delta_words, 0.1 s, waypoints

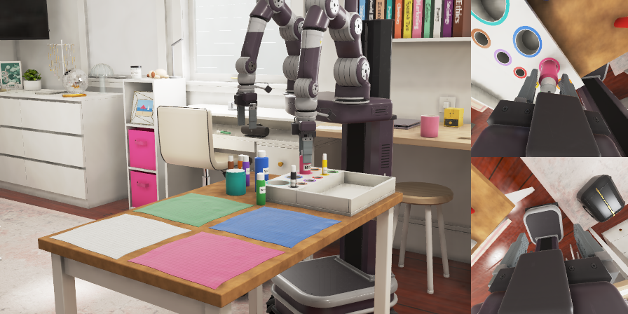R 40 305 2237, 0 100 0, -40 0 92, 94. L 221 365 1847, 0 100 -1, -6 1 100, 47. Base. Camera 465, 0 19 98, 100 2 0

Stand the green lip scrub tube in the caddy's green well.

R away 1 tipaway 0 L up 17 tipaway 0 B500500500
